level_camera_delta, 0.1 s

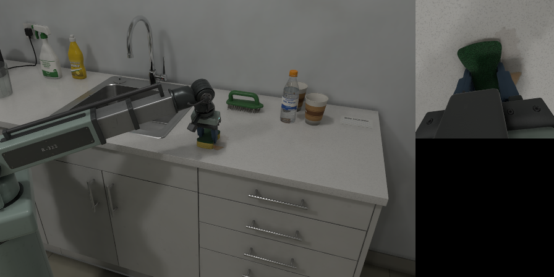R 4 686 1159, 9 96 27, 94 0 -33, 41. Camera 1617, 0 51 86, 100 0 0

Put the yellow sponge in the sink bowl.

R534501487499500500497
